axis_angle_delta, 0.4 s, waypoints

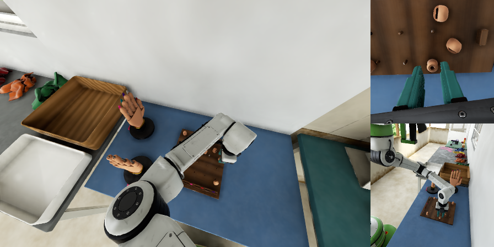R 701 63 855, 0 0 -100, 100 2 0, 28. Base. Head 10 59. Camera 509 207 1439, 51 9 -86, 17 -99 0

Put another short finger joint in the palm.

position: 0.0 0.0 -2.8; rotation: 0.12 -0.96 -0.24 0.1
base: 0.0 0.0 0.0
head: -0.1 0.0
